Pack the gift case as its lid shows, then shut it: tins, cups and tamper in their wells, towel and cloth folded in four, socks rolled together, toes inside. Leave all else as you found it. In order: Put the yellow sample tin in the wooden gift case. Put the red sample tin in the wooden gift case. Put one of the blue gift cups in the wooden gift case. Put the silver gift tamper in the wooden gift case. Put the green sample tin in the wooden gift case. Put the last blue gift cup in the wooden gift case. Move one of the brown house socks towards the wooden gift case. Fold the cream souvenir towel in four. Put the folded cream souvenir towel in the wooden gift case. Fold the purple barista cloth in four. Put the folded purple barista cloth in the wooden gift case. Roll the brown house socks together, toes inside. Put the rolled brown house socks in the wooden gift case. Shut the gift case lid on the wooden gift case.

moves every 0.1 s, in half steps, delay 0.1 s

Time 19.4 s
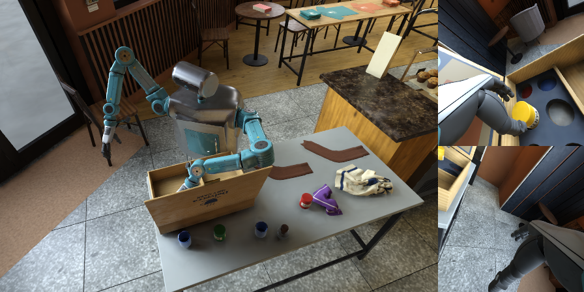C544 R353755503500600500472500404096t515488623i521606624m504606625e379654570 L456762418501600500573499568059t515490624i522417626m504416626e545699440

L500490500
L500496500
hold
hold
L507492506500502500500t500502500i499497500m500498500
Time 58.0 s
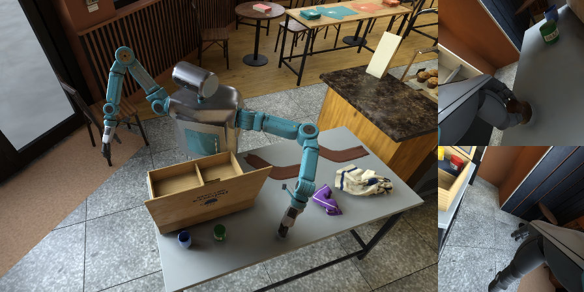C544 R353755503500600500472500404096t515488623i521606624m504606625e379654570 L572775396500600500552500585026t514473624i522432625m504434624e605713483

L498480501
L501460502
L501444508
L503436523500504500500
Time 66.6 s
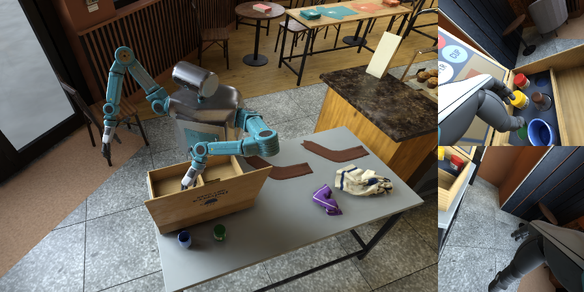C544 R353755503500600500472500404096t515488623i521606624m504606625e378654570 L467754434500600500555500584040t515481624i521426625m504426625e551687445

L589496507502506499500
L587498507502506499500e592514544
L578496507500506500500
L558496504
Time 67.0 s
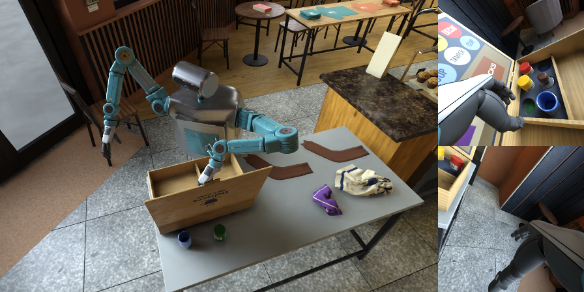C544 R353755503500600500472500404096t515488623i521606624m504606625e378654570 L486752435500600500559500581040t515481624i521426625m504426625e573690452

L538498502501502497500
L517500499
hold
hold
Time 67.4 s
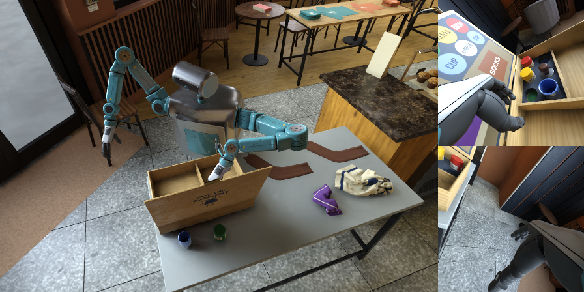C544 R353755503500600500472500404096t515488623i521606624m504606625e379654570 L495752435500600500561500579040t515481624i521426625m504426625e583693458

hold
R497500499498500501500
R494498496494502502500
R488494492491504504500
R483492485486504503500
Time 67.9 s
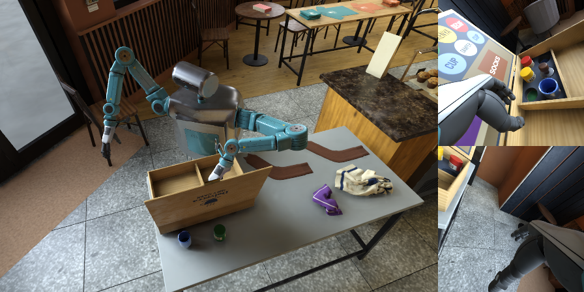C544 R353755503499600498472498404096t515488623i521606624m504606625e378655572 L495752435500600500561500580040t515481624i521426625m504426625e583693458

R478494483483506505500
R475496482482508508500e475550549
R476496479482508508500e470562553 L501500502
R480502478484506504500e467572550
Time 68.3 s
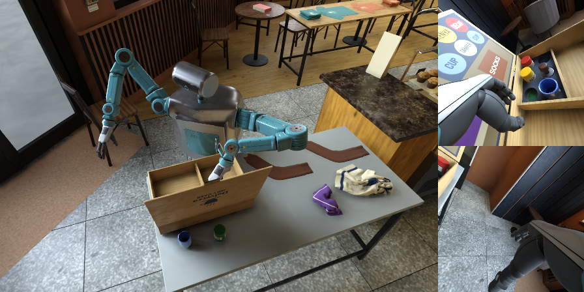C544 R349754500496599488468487406096t515488623i521606624m504606625e374662580 L495752435500600500561500580040t515481624i521426625m504426625e582693458

R486508476486504503500e464582543 L500500500
R497514471492502501500e460588534
R512516465496496500500e459592521
R527518461501488497500e457594507
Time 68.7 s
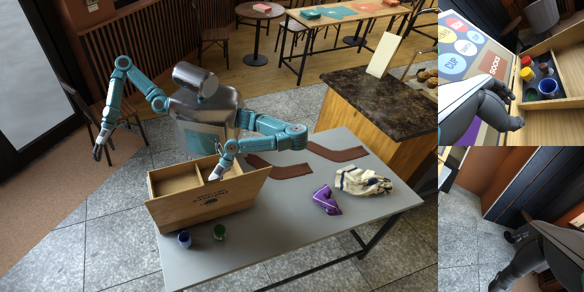C544 R345755493492597477465476410096t515488623i521606624m504606625e366679589 L495752435500600500561500580040t515481624i521426625m504426625e583693458

R543516456505478496500e458590493
R559512454507468495500e461582479
R570506454507462497500e463574468
R578498457508456499500e465562458
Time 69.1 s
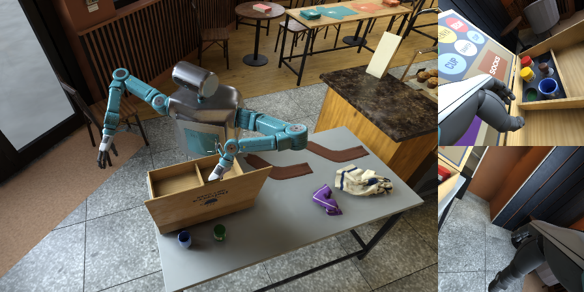C544 R354758484499598479478479405096t515488623i521606624m504606625e358698588 L495752436500600500561500580040t515481624i521426625m504426625e583693458

R580490463506450500500e469552450
R577484471505450502500e473538450
R571480477503452503500e478528451
R565480484502456504500
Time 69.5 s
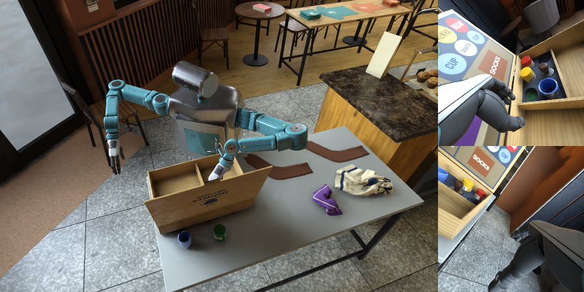C544 R369757477505599484508483402096t515488623i521606624m504606625e351709578 L495752435500600500561500580040t515481624i521426625m504426625e583693458

R553480491502462504500
R540484497502470504500
R527490498499478503500
R513496499
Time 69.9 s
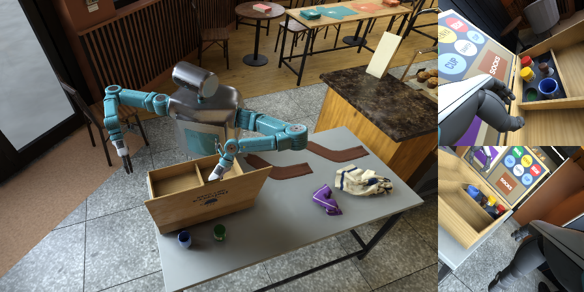C544 R383752474506599488540486409096t515488623i521606624m504606625e348712570 L495752435500600500561500580040t515481624i521426625m504426625e583693458

R504498498500496500500
hold
hold
hold
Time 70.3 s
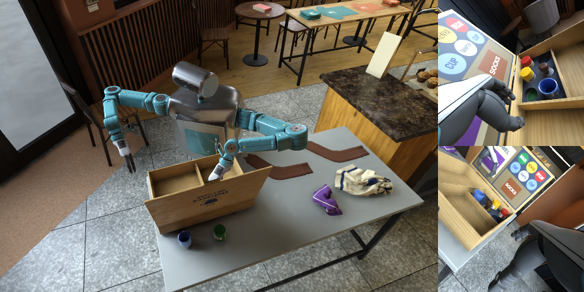C544 R384752474506599488545486412096t515488623i521606624m504606625e347712568 L495752436500600500561500580040t515481624i521426625m504426625e583693458

B500499501
B500493505
B500484512
B501474520
B502466526
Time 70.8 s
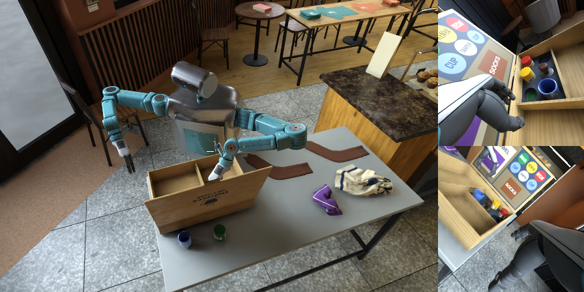C544 R383752473506599488546486412096t515488623i521606624m504606625e344712567 L494752436500600500559500581040t515481624i521426625m504426625e581693461

B503458532
B504451537
B504444542
B504439546
